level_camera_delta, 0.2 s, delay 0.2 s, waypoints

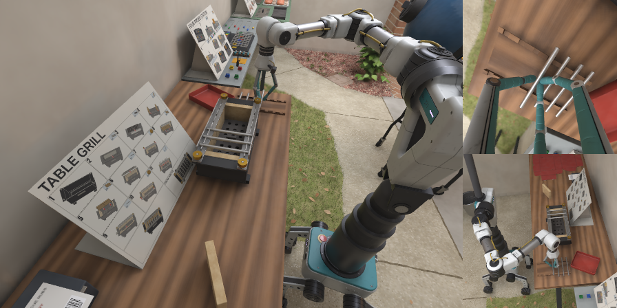R 149 562 943, 0 100 0, -98 0 20, 6, tips 0 -16 199, 5 4 199, -5 3 199. Base. Camera 1462, 2 70 71, 100 -3 0

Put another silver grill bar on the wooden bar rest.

R497524501500500500494t500505499i494496497m506496497 B500500500
